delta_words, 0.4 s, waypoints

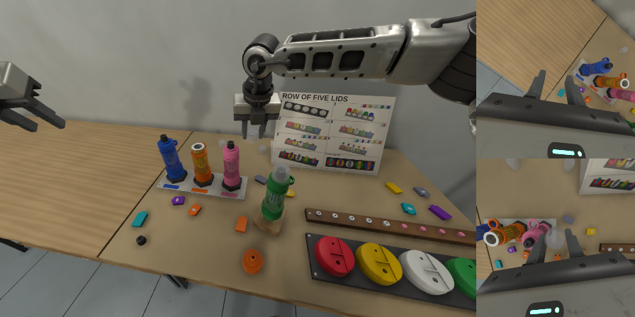R 43 247 406, -1 97 26, 100 0 5, 37. L -402 155 298, -14 87 48, 96 0 27, 39. Base. Head -5 40. Camera 1268, 0 64 77, 100 0 0

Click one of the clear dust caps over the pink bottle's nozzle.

R left 65 up 11 near 10 ccw 3 close 37 L right 0 tipaway 0 B500500500
